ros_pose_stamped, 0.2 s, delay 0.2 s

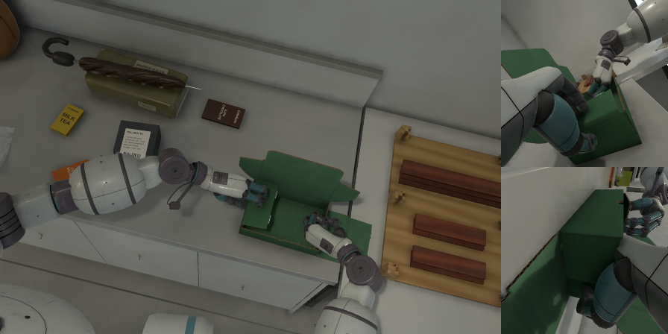R 518 -537 36, 85 -16 -50, 19 98 0, 0, tips 24 45 132, 28 64 134, 8 57 78. L 516 -304 89, -2 -51 -86, 3 86 -52, 45, tips 22 -26 153, 29 -90 154, 6 -91 154. Base. Camera 31 -229 1342, 43 -5 -90, 7 -99 9
right_pose: {position: {x: 0.5177, y: -0.5371, z: 0.0358}, orientation: {x: 0.082, y: 0.863, z: -0.048, w: 0.496}}
right_gripper: {position: 0.0000}
right_thumb: {thumb_x: 0.0240, thumb_y: 0.0454, thumb_z: 0.1325}
right_index: {index_x: 0.0281, index_y: 0.0640, index_z: 0.1341}
right_middle: {middle_x: 0.0085, middle_y: 0.0565, middle_z: 0.0783}
left_pose: {position: {x: 0.5156, y: -0.3044, z: 0.0888}, orientation: {x: -0.017, y: -0.963, z: 0.267, w: 0.006}}
left_gripper: {position: 0.0447}
left_thumb: {thumb_x: 0.0215, thumb_y: -0.0257, thumb_z: 0.1530}
left_index: {index_x: 0.0295, index_y: -0.0902, index_z: 0.1543}
left_middle: {middle_x: 0.0056, middle_y: -0.0913, middle_z: 0.1540}
base: {forward: 0.0000, left: 0.0000, turn_left: 0.000}

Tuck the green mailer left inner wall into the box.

right_pose: {position: {x: 0.5178, y: -0.5367, z: 0.0331}, orientation: {x: 0.080, y: 0.861, z: -0.048, w: 0.499}}
right_thumb: {thumb_x: 0.0275, thumb_y: 0.0646, thumb_z: 0.1214}
right_index: {index_x: 0.0319, index_y: 0.0484, index_z: 0.1230}
right_middle: {middle_x: 0.0086, middle_y: 0.0561, middle_z: 0.0786}
left_pose: {position: {x: 0.5139, y: -0.3182, z: 0.0733}, orientation: {x: -0.075, y: -0.979, z: 0.187, w: 0.017}}
left_gripper: {position: 0.0165}
left_thumb: {thumb_x: 0.0221, thumb_y: -0.0427, thumb_z: 0.1497}
left_index: {index_x: 0.0294, index_y: -0.0790, index_z: 0.1521}
left_middle: {middle_x: 0.0056, middle_y: -0.0845, middle_z: 0.1524}
